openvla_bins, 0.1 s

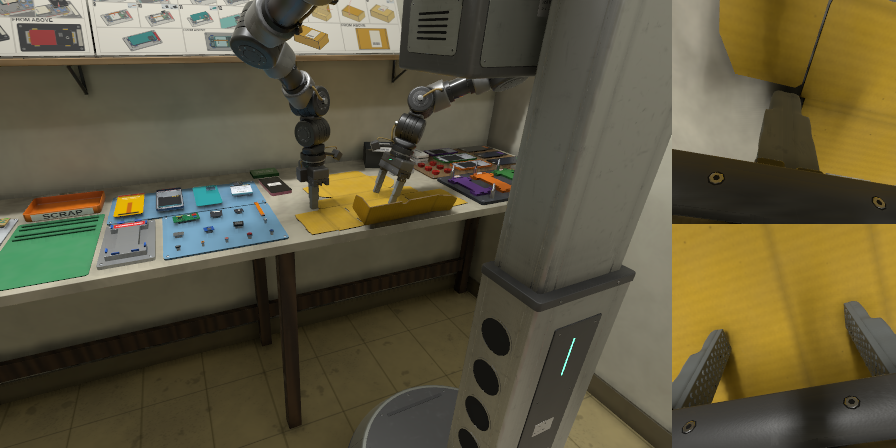R 149 -90 1205, -33 90 30, -38 -41 83, 89. L -64 -57 1134, -1 90 43, 44 39 -81, 0. Base. Camera 463, 1 -90 -44

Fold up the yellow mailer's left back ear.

128 128 128 128 128 128 209 128 128 128 128 128 128 0 128 128 128
